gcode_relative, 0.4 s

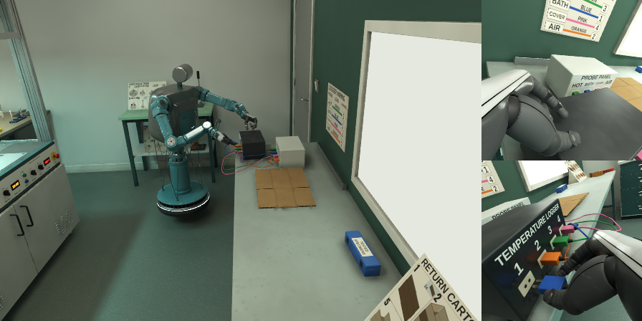R 638 -130 54, 70 45 -55, 54 -84 1, 10, tips 17 30 124, 15 64 126, 7 46 62. L 737 -42 148, 26 -81 -53, -95 -31 0, 13, tips 15 -27 125, 15 -66 125, 6 -44 74. Base. Camera 1821 -2028 867, -47 79 -39, 87 49 -5

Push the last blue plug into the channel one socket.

T1 G91 G1 X8.7 Y5.4 Z0.8 A-1.4 B-0.9 C1.1 S0.0
T2 G91 G1 X0.1 Y0.1 Z-18.2 A0.0 B0.0 C0.0 S13.0
